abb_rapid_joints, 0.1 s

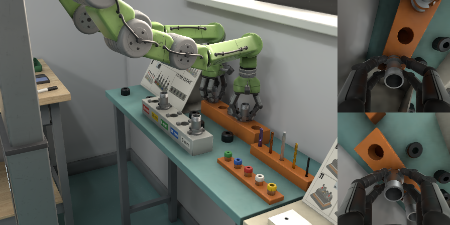R joints -9 33 23 35 144 110 8, 635 -108 76, 0 0 -100, -83 56 0, 26, tips 19 -20 146, 18 22 146, -18 20 145, -18 -19 145. L joints -10 30 35 21 33 -104 62, 633 103 76, 0 -1 -100, -94 -35 0, 27, tips 19 22 146, 18 -21 146, -18 -20 146, -18 21 146. Torso joints 841. Base. Camera -199 -1179 655, 41 83 -39, 89 -45 -1
T_ROB_R: MoveAbsJ [-9.2,32.7,23.2,34.9,144.3,110.2,7.9], vmax, fine, tool0;
T_ROB_R: g_MoveTo 25.7;
T_ROB_R: Set_thumb [19.2,-19.9,145.6];
T_ROB_R: Set_index [18.4,21.8,145.5];
T_ROB_R: Set_middle [-18.4,19.7,145.5];
T_ROB_R: Set_ring [-18.4,-19.3,145.5];
T_ROB_L: MoveAbsJ [-9.7,30.2,35.4,20.7,32.8,-103.6,62.4], vmax, fine, tool0;
T_ROB_L: g_MoveTo 26.7;
T_ROB_L: Set_thumb [18.6,21.7,145.8];
T_ROB_L: Set_index [18.4,-21.0,145.7];
T_ROB_L: Set_middle [-18.4,-20.3,145.8];
T_ROB_L: Set_ring [-18.4,21.1,145.8];
Set_torso [840.8];
Set_base [0.0,0.0,0.0];

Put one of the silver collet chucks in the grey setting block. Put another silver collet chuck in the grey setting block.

T_ROB_R: MoveAbsJ [-9.3,30.2,28.3,36.6,141.2,116.0,4.8], vmax, fine, tool0;
T_ROB_R: g_MoveTo 11.2;
T_ROB_R: Set_thumb [18.3,2.1,136.0];
T_ROB_R: Set_index [18.4,-10.3,130.5];
T_ROB_R: Set_middle [-18.4,-11.7,130.0];
T_ROB_R: Set_ring [-18.4,12.6,130.0];
T_ROB_L: MoveAbsJ [-9.7,27.1,42.5,21.0,35.4,-109.2,65.1], vmax, fine, tool0;
T_ROB_L: g_MoveTo 12.0;
T_ROB_L: Set_thumb [18.6,4.7,138.8];
T_ROB_L: Set_index [18.4,4.0,134.7];
T_ROB_L: Set_middle [-18.4,4.7,134.8];
T_ROB_L: Set_ring [-18.4,-4.9,134.8];
Set_base [0.1,0.1,0.0];
